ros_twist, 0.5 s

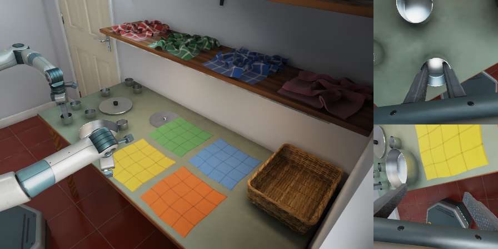R 696 -335 948, 2 61 -79, -5 -79 -61, 128. L 551 238 816, 0 0 -100, -2 -100 0, 32. Base. Camera 666 -1127 1647, 35 74 -58, 91 -40 4

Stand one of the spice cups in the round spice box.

right_twist: {linear: {x: 0.000, y: 0.000, z: 0.000}, angular: {x: 0.00, y: 0.00, z: 0.00}}
right_gripper: {position: 0.128}
left_twist: {linear: {x: 0.001, y: 0.001, z: 0.017}, angular: {x: 0.00, y: 0.00, z: -0.01}}
left_gripper: {position: 0.040}
cmd_vel: {linear: {x: 0.000, y: 0.000}, angular: {z: 0.000}}
